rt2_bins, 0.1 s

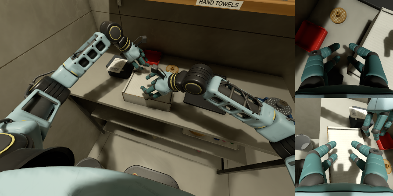R 457 110 122, 29 73 -63, 95 -15 26, 34, tips 19 -25 131, 19 25 131, -19 24 131, -19 -25 131. L 606 177 107, 34 -45 -83, -88 -46 -11, 20, tips 19 19 131, 19 -17 130, -19 -17 130, -19 17 130. Base. Head 16 54. Camera 124 21 504, 56 16 -81, 27 -96 0

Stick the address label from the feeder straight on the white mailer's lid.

0 141 116 128 136 138 123 178 128 128 128 128 128 128 128 128 128 128 128 128 122 136 131 137 118 126 201 128 128 128 128 128 128 128 128 128 128 128 128 128 128 128 128 128
